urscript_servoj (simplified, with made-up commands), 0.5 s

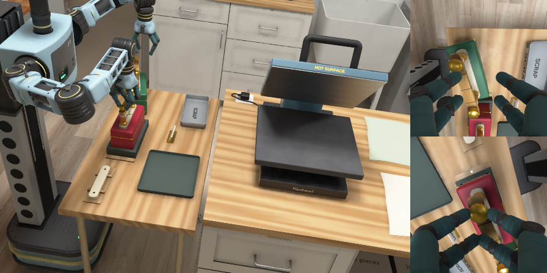R joints 101 36 -85 119 -76 96 106, 366 -76 208, 0 0 -100, -93 38 0, 18, tips 19 -17 130, 19 17 130, -19 5 126, -19 -5 126. L joints 112 74 -86 126 -70 106 55, 353 269 254, 0 0 -100, 100 0 0, 44, tips 19 30 131, 19 -30 131, -19 -30 131, -19 30 131. Torso joints 653. Base. Camera 736 -1334 1090, -4 79 -61, 99 12 9
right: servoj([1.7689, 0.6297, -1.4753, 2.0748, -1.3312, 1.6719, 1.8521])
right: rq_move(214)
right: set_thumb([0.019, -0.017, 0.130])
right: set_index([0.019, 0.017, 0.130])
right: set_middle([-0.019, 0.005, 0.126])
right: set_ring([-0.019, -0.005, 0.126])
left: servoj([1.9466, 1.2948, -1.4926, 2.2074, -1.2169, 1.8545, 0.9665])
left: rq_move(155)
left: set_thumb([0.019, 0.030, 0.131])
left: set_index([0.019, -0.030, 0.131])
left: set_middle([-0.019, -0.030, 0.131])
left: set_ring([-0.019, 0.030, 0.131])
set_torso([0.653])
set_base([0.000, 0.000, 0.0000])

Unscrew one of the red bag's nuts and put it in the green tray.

right: servoj([1.7534, 0.6299, -1.4513, 2.0943, -1.3296, 1.6863, 1.5364])
right: rq_move(248)
right: set_thumb([0.019, 0.000, 0.123])
right: set_index([0.019, -0.010, 0.117])
right: set_middle([-0.019, -0.007, 0.120])
right: set_ring([-0.019, 0.007, 0.120])
left: servoj([1.9452, 1.2969, -1.4936, 2.2106, -1.2186, 1.8523, 0.9668])
left: set_ring([-0.019, 0.031, 0.131])
set_torso([0.654])
set_base([0.000, 0.000, 0.0001])
